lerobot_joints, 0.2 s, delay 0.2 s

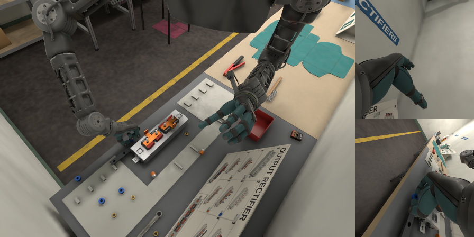R joints 59 49 -105 85 118 -59 -146, 371 -212 10, 14 30 -94, -92 40 -1, 7, tips 18 31 106, 18 62 108, 6 43 67, -10 42 60. L joints -25 3 -15 134 35 -1 4, 460 93 395, 77 -62 -15, -50 -44 -75, 96, tips 15 12 123, 21 -106 124, 4 -106 125, -13 -107 122. Torso joints 486. Base. Camera 745 87 805, -56 -16 -81, -30 95 3
{"right_j1.pos": 59.1, "right_j2.pos": 49.0, "right_j3.pos": -104.9, "right_j4.pos": 85.0, "right_j5.pos": 117.6, "right_j6.pos": -59.3, "right_j7.pos": -145.6, "right_grip.pos": 7, "right_thumb_x.pos": 18.0, "right_thumb_y.pos": 30.8, "right_thumb_z.pos": 106.2, "right_index_x.pos": 17.9, "right_index_y.pos": 62.0, "right_index_z.pos": 107.6, "right_middle_x.pos": 6.2, "right_middle_y.pos": 43.4, "right_middle_z.pos": 67.2, "right_ring_x.pos": -9.9, "right_ring_y.pos": 41.6, "right_ring_z.pos": 59.8, "left_j1.pos": -24.7, "left_j2.pos": 2.9, "left_j3.pos": -14.8, "left_j4.pos": 134.3, "left_j5.pos": 35.3, "left_j6.pos": -0.7, "left_j7.pos": 4.4, "left_grip.pos": 100, "left_thumb_x.pos": 15.0, "left_thumb_y.pos": 12.0, "left_thumb_z.pos": 123.1, "left_index_x.pos": 21.1, "left_index_y.pos": -105.7, "left_index_z.pos": 124.2, "left_middle_x.pos": 4.0, "left_middle_y.pos": -106.2, "left_middle_z.pos": 125.3, "left_ring_x.pos": -12.6, "left_ring_y.pos": -106.9, "left_ring_z.pos": 121.5, "t1.pos": 485.8, "forward.pos": 0.0, "left.pos": 0.0, "turn_left.pos": 0.0}

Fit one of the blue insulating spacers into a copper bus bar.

{"right_j1.pos": 63.7, "right_j2.pos": 58.7, "right_j3.pos": -105.2, "right_j4.pos": 101.5, "right_j5.pos": 116.2, "right_j6.pos": -51.6, "right_j7.pos": -129.4, "right_grip.pos": 5, "right_thumb_x.pos": 17.9, "right_thumb_y.pos": 31.6, "right_thumb_z.pos": 105.6, "right_index_x.pos": 18.3, "right_index_y.pos": 59.7, "right_index_z.pos": 106.7, "right_middle_x.pos": 6.2, "right_middle_y.pos": 43.4, "right_middle_z.pos": 67.1, "right_ring_x.pos": -9.9, "right_ring_y.pos": 41.6, "right_ring_z.pos": 59.8, "left_j1.pos": -24.7, "left_j2.pos": 3.1, "left_j3.pos": -14.7, "left_j4.pos": 134.2, "left_j5.pos": 35.4, "left_j6.pos": -0.5, "left_j7.pos": 4.4, "left_grip.pos": 100, "left_thumb_x.pos": 15.0, "left_thumb_y.pos": 12.0, "left_thumb_z.pos": 123.1, "left_index_x.pos": 21.1, "left_index_y.pos": -105.6, "left_index_z.pos": 124.2, "left_middle_x.pos": 4.0, "left_middle_y.pos": -106.2, "left_middle_z.pos": 125.3, "left_ring_x.pos": -12.6, "left_ring_y.pos": -106.9, "left_ring_z.pos": 121.5, "t1.pos": 486.4, "forward.pos": -0.1, "left.pos": 0.0, "turn_left.pos": 0.0}
